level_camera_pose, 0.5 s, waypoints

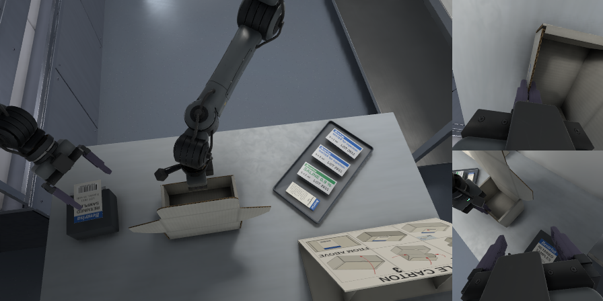R -321 729 271, 55 77 -33, -52 0 -86, 94. L -77 874 337, 0 100 0, 15 0 -99, 7. Base. Camera 1792, 0 89 45, 100 0 0
R420682318555577467448500414094 L481719334500600500515500401007 B500500500

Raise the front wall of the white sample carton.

R420682318555577466449499414094 L481719334500600500515500401055
